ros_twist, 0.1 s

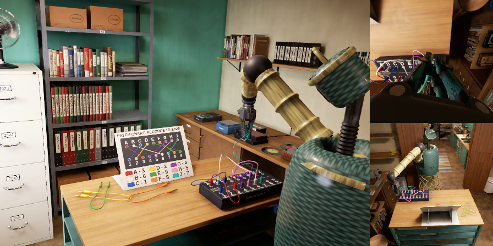R 696 -583 1073, -8 8 -99, -61 -79 -1, 12. Camera -149 907 1575, 64 -72 -26, -74 -67 5

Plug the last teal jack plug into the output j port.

twist: {linear: {x: -0.195, y: -0.025, z: -0.046}, angular: {x: 0.57, y: 0.67, z: -0.26}}
gripper: {position: 0.000}
